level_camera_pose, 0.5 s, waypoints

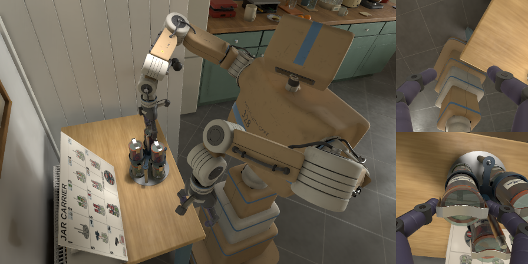R -123 757 757, 1 100 0, 47 0 -88, 53, tips 0 -35 145, 0 35 146. L 63 669 349, 0 100 0, -80 0 60, 63, tips 0 40 146, 0 -40 147. Base. Camera 955, 7 70 71, 99 -10 0
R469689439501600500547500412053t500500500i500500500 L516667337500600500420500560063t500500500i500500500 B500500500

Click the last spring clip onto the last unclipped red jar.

R469691439501600500547500412038t500534488i500452479
